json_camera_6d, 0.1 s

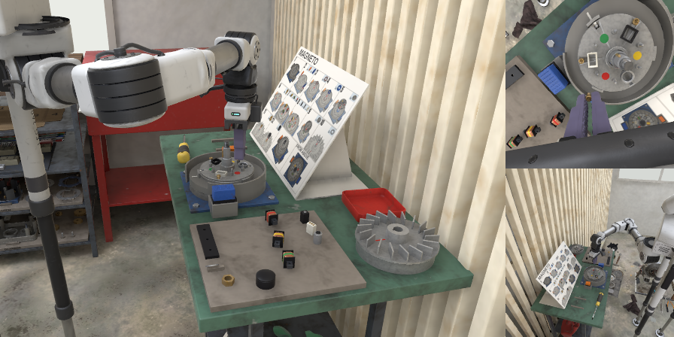R -28 -34 1035, -2 91 42, 13 -42 90, 8. Base. Camera 519, 2 -90 -43
{"arm": {"position": [-0.028, -0.034, 1.035], "rotation": [-0.991, -0.073, 0.111, 0.132, -0.418, 0.899], "gripper": 0.008}, "base": [0.000, 0.000, 0.000]}

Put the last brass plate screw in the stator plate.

{"arm": {"position": [-0.014, -0.045, 1.067], "rotation": [-0.999, -0.004, -0.032, -0.027, -0.425, 0.905], "gripper": 0.000}, "base": [0.000, 0.000, 0.000]}
